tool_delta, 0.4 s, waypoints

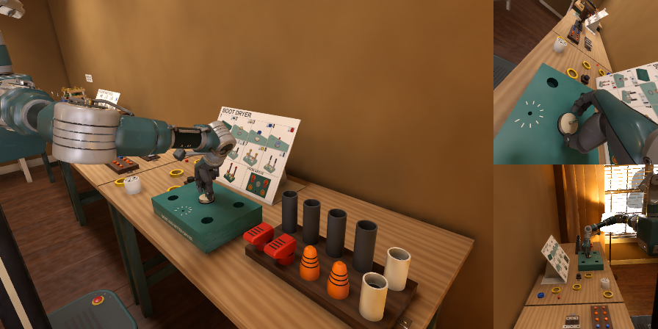R -146 409 801, -1 100 1, -47 -1 88, 43, tips 16 17 125, 24 76 125, 6 75 125, -10 43 56, -22 42 51. Base. Camera 498, -2 37 93, 100 5 0

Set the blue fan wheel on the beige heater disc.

R501500461500500500511t500494500i500506500m500506500r500497508l501498507
